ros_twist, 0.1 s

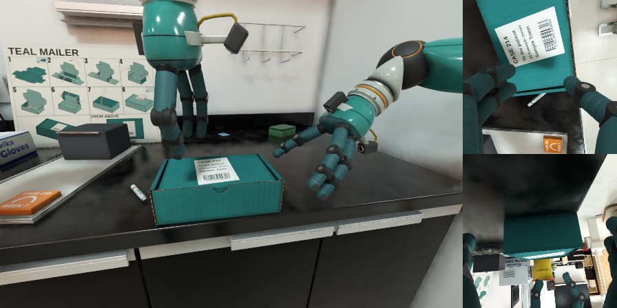R 494 -135 49, -8 72 -69, -100 -7 4, 126, tips 0 -80 143, 12 77 144, -12 79 144. L 460 43 116, 14 -2 -99, -98 17 -14, 52, tips 0 35 146, 12 -34 147, -12 -34 147. Base. Head -3 20. Camera 201 -6 182, 94 -5 -34, -6 -100 0

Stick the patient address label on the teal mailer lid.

right_twist: {linear: {x: -0.012, y: -0.065, z: 0.082}, angular: {x: -0.24, y: 0.33, z: -0.43}}
right_gripper: {position: 0.126}
right_thumb: {thumb_x: 0.000, thumb_y: 0.014, thumb_z: 0.007}
right_index: {index_x: 0.000, index_y: 0.000, index_z: 0.000}
right_middle: {middle_x: 0.000, middle_y: -0.015, middle_z: 0.007}
left_twist: {linear: {x: -0.035, y: 0.087, z: 0.045}, angular: {x: -0.02, y: -0.21, z: -0.60}}
left_gripper: {position: 0.057}
left_thumb: {thumb_x: 0.000, thumb_y: 0.010, thumb_z: 0.000}
left_index: {index_x: 0.000, index_y: -0.013, index_z: 0.000}
left_middle: {middle_x: 0.000, middle_y: -0.012, middle_z: 0.000}
cmd_vel: {linear: {x: 0.000, y: 0.000}, angular: {z: 0.00}}
head: {pan: 0.00, tilt: 0.00}
